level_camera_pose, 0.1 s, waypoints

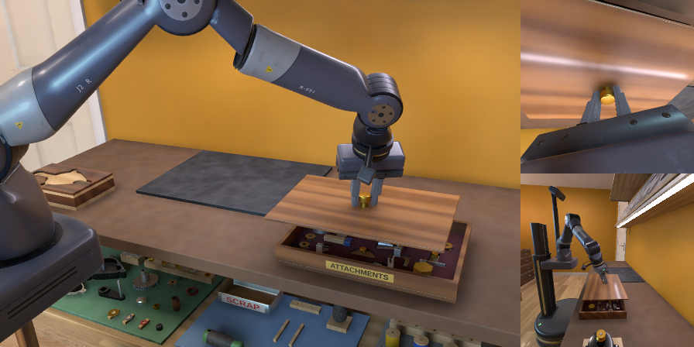R 175 412 853, 0 94 35, -100 0 0, 25. Base. Camera 515, -2 38 92, 100 6 0
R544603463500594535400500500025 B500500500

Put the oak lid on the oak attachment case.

R548608459500594535400500501016
